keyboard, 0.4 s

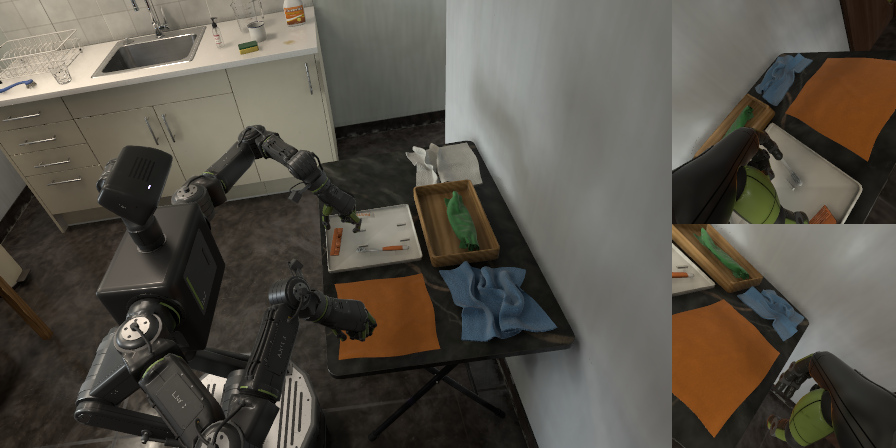R -92 890 624, 0 100 -1, 98 0 20, 28, tips 15 25 125, 24 68 126, 6 68 125, -10 40 66, -21 39 59. L -114 909 996, -6 100 0, -94 -6 33, 46, tips 15 -3 124, 15 -85 118, 6 -43 75, -10 -40 66, -21 -39 60. Base. Camera 1029, -10 66 74, 99 15 0

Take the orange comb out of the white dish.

R> x1 L> a24 f20 w31 i1 q5 j4 x11 thumb 0 -4 -2 index 0 3 -2 middle 0 0 -2 ring 1 0 0
